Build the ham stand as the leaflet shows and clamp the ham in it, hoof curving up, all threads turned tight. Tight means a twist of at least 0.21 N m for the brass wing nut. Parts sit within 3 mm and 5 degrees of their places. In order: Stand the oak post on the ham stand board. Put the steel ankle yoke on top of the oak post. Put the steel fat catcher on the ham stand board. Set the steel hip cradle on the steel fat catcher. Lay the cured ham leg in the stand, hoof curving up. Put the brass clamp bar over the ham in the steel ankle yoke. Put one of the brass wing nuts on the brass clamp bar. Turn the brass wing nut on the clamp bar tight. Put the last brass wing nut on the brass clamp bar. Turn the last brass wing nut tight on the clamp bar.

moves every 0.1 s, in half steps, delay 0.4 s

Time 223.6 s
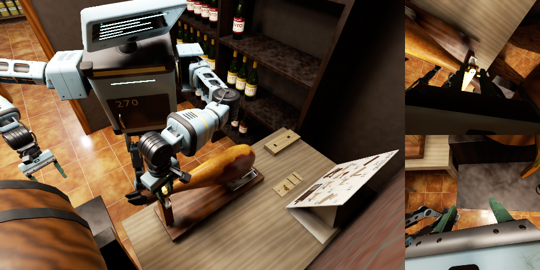C545 R352696374539585465433500425075e288602436 L471662343500600500420500439032e521617402

L500500500502614501500
L499500502502614501500
L499500502502614501500
L499500502503616502500
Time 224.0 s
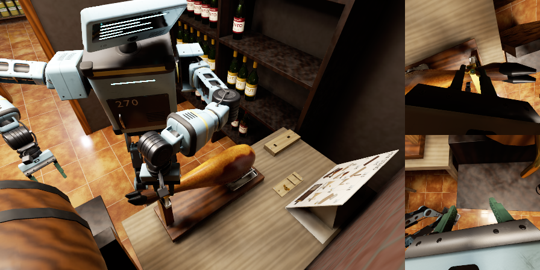C545 R352696374539585465433500425075e288602436 L471662343500600500402500520032e521617402

L499500502504614501500
L499500502503614500500
L499500502503614500500
L500500503503584500500
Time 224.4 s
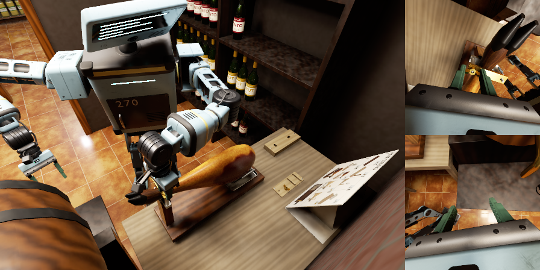C545 R353696374539585465433500425075e288602436 L471663343500600499451501587032e521618402

L500500503503540500500
hold
hold
L500500503503498500512
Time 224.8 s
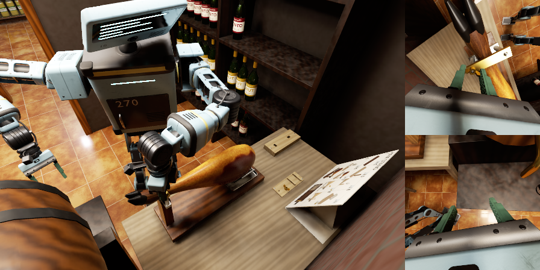C545 R352696374539585465433500425075e288602436 L471663343500600499531501595032e521618402

hold
hold
hold
hold
